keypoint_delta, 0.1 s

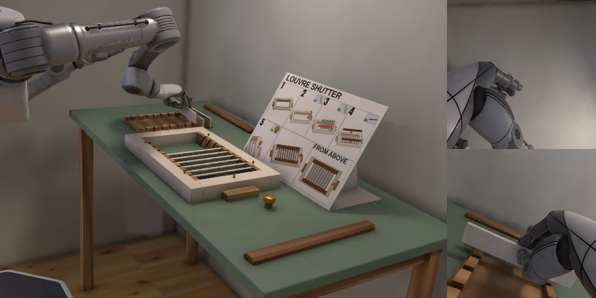R -124 526 1883, 30 87 39, 82 -44 37, 0, tips 22 66 122, 26 78 136, 6 77 137, -11 43 72. L -359 279 1902, 76 -56 -33, -45 -8 -89, 104, tips 9 10 133, 25 -112 135, 6 -113 135, -11 -113 131. Base. Camera 577, 3 33 94, 100 -8 0

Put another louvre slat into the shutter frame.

R502465486502502491504503487t505518485i499486497m500487496r500500501 L500500500499500499499500499
